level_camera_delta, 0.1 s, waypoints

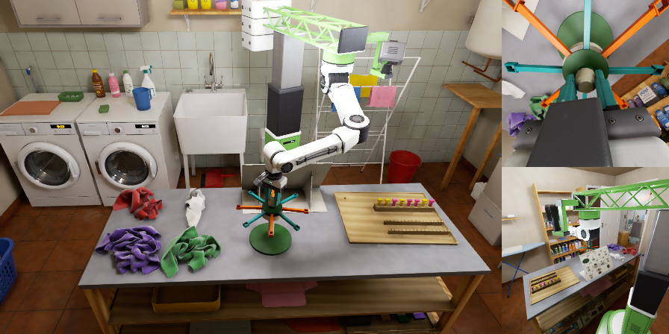R 93 845 1012, 0 100 0, 79 0 -61, 33. Base. Camera 1074, 0 56 83, 100 0 0

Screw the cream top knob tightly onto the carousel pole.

R500500500500520500510 B500500500
